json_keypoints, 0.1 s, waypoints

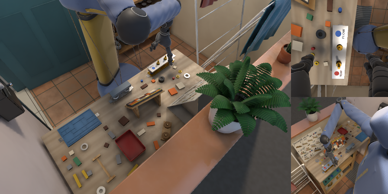R 497 -212 132, -2 1 -100, -89 46 2, 152, tips 0 -89 178, 15 89 178, -15 88 178. Base. Camera 722 -1112 1009, -19 51 -84, 93 36 1
{"arm": {"points": [499.4, -213.5, 251.8, 573.1, -252.2, 129.8, 420.6, -172.2, 134.0], "thumb": [0.0, -89.2, 177.7], "index": [15.2, 89.3, 178.4], "middle": [-15.2, 88.5, 178.4]}, "base": [0.0, 0.0, 0.000]}

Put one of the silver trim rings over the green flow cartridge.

{"arm": {"points": [499.4, -213.3, 257.5, 571.5, -251.6, 135.6, 421.9, -173.7, 139.4], "thumb": [0.0, -82.7, 176.5], "index": [15.2, 82.0, 178.1], "middle": [-15.2, 80.5, 178.0]}, "base": [-0.1, 0.0, -0.001]}
